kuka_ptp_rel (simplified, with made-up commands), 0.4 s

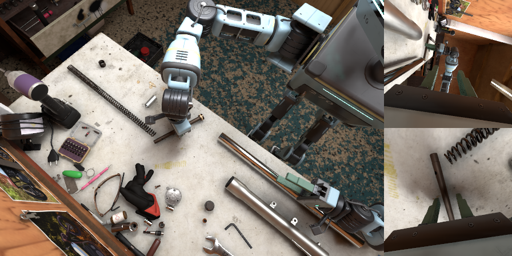R joints 138 62 -108 94 -82 87 53, 529 -401 13, 1 1 -100, -38 -92 -1, 40. L joints 96 41 -70 115 -50 13 36, 489 -32 145, 17 -98 6, -1 5 100, 46. Torso joints 356. Camera 742 -214 779, -31 -18 -94, -61 79 5

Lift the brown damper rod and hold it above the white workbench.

R: PTP_REL {A1 -0.06, A2 -0.03, A3 -0.01, A4 0.00, A5 -0.01, A6 -0.03, A7 0.03}
R: GRIP(0.0)
